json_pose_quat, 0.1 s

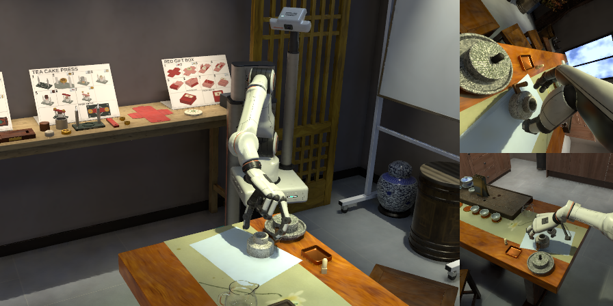R 719 -194 80, 31 -30 -91, 71 71 1, 96, tips 21 8 177, 34 125 178, 9 126 179, -14 60 82, -32 59 74. Camera 2177 -654 926, -91 21 -36, 22 97 2
{"arm": {"position": [0.719, -0.194, 0.080], "rotation": [0.203, 0.375, 0.901, -0.080], "gripper": 0.096, "thumb": [0.021, 0.008, 0.177], "index": [0.034, 0.125, 0.178], "middle": [0.009, 0.126, 0.179], "ring": [-0.014, 0.060, 0.082], "little": [-0.032, 0.059, 0.074]}}

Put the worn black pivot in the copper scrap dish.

{"arm": {"position": [0.706, -0.178, 0.111], "rotation": [0.191, 0.393, 0.897, -0.072], "gripper": 0.103, "thumb": [0.021, 0.004, 0.177], "index": [0.034, 0.128, 0.178], "middle": [0.009, 0.129, 0.178], "ring": [-0.013, 0.055, 0.088], "little": [-0.031, 0.057, 0.078]}}
